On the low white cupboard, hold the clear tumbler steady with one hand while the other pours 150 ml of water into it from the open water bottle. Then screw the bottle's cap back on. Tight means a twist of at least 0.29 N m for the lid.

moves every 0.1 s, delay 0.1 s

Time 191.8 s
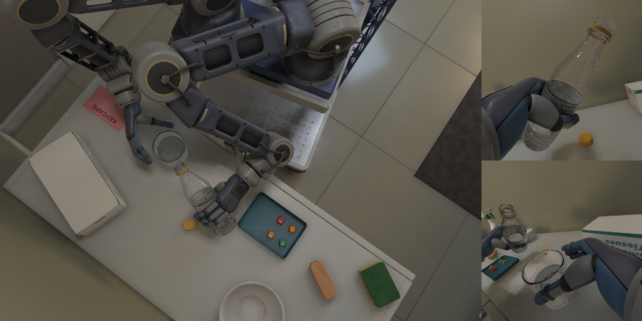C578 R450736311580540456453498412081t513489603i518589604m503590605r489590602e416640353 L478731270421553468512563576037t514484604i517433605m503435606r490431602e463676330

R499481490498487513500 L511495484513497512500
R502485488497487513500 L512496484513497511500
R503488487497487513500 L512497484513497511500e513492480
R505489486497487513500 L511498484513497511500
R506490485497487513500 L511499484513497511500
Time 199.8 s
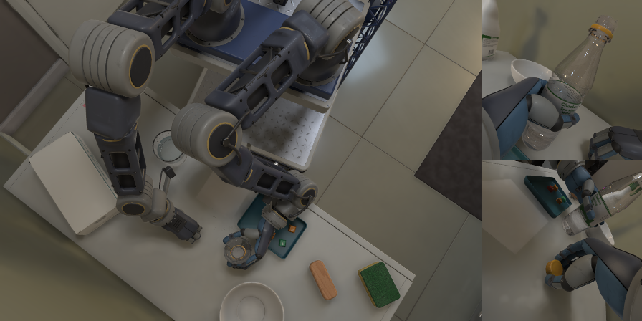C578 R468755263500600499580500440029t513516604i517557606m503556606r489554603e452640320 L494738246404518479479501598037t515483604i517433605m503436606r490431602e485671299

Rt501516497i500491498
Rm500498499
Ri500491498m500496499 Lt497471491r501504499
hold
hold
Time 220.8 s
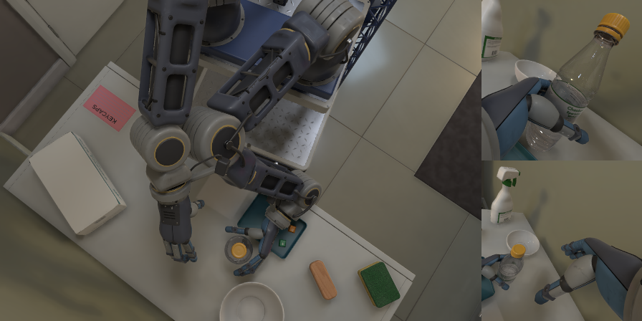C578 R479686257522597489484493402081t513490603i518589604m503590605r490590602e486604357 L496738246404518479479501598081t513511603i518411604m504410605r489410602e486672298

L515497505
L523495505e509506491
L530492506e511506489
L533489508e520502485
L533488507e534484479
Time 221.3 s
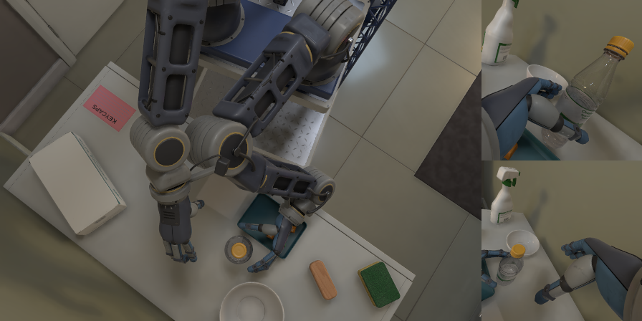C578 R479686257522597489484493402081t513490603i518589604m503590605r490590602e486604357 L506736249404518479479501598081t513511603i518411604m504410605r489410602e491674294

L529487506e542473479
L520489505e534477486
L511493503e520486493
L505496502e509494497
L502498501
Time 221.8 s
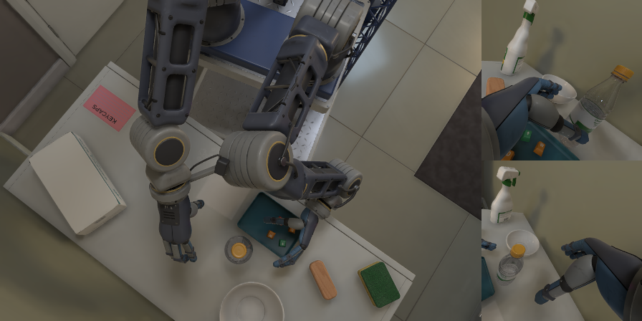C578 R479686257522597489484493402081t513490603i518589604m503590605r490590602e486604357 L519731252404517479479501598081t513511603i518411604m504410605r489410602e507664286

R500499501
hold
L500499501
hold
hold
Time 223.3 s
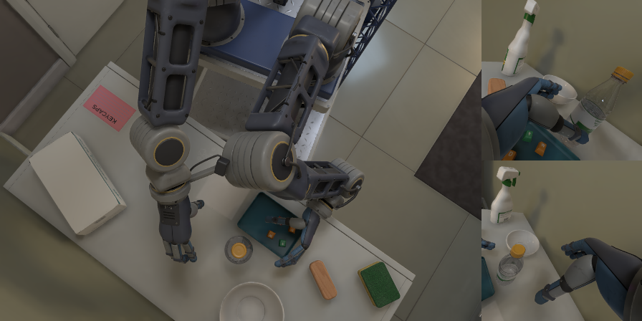C578 R479686257522597489484493402081t513490603i518589604m503590605r490590602e486604357 L519730252404518479479501598081t513511603i518411604m504410605r489410602e508664286

hold
hold
hold
hold
hold
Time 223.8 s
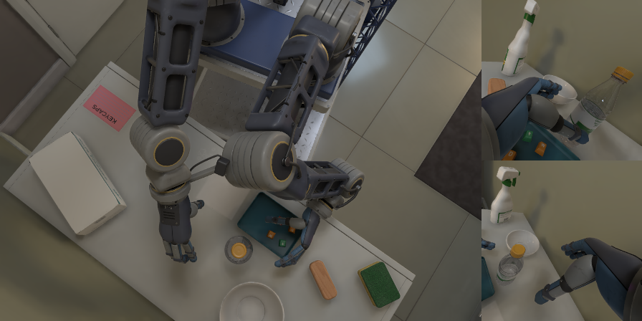C578 R479686257522597489484493402081t513490603i518589604m503590605r490590602e486604357 L519730252404518479479501598081t513511603i518411604m504410605r489410602e508664286

hold
hold
hold
hold
hold
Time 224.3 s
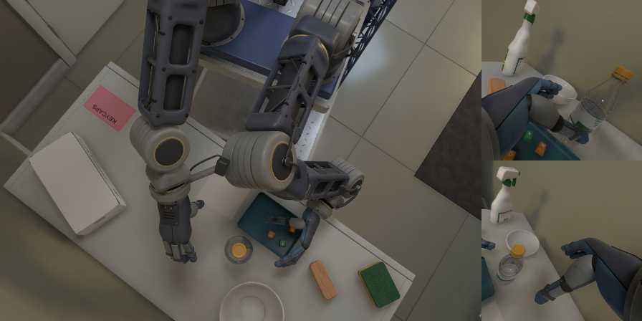C578 R479686257522597489484493402081t513490603i518589604m503590605r490590602e486604357 L519730252404518479479501598081t513511603i518411604m504410605r489410602e508664286

done
